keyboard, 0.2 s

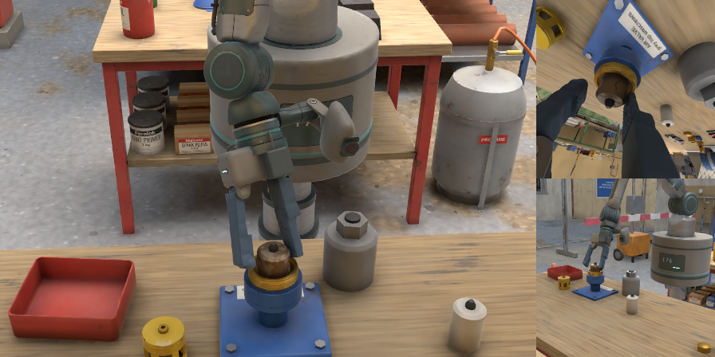R 32 593 776, 27 84 -47, 86 0 50, 58. Camera 721, 0 53 85, 100 0 0

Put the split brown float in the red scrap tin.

> x19
